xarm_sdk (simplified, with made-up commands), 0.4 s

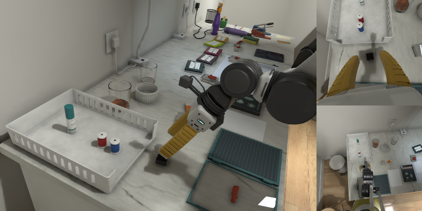R 412 350 74, 29 41 -86, 81 -58 0, 66. Camera -25 560 509, 78 -30 -55, -31 -95 9
arm.set_servo_cartesian([411.8, 349.6, 73.8, -179.8, -30.2, 54.2])
arm.set_gripper_position(508)

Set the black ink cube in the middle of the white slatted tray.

arm.set_servo_cartesian([413.7, 353.7, 56.8, -179.8, -30.2, 54.2])
arm.set_gripper_position(506)
